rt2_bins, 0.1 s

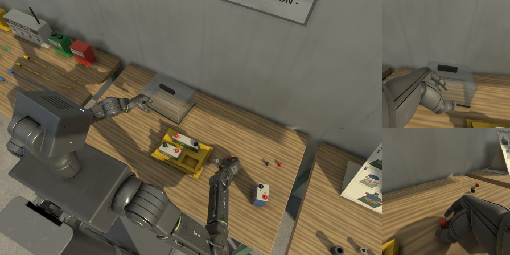R 505 -325 17, 53 46 -72, 66 -76 0, 19, tips 13 17 104, 12 62 106, 6 37 62, -8 34 56, -18 33 50. L 510 92 167, 25 -65 -72, -93 -36 0, 16, tips 13 -19 105, 13 -59 106, 5 -37 62, -8 -34 55, -18 -33 50. Base. Camera -30 -397 1187, 45 23 -86, 46 -89 0

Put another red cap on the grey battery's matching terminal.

0 128 128 128 128 128 128 203 128 130 128 128 125 129 128 128 128 128 128 128 128 128 128 128 128 128 128 128 128 205 128 128 128 128 128 128 128 128 128 128 128 128 128 128 128 128 128 128
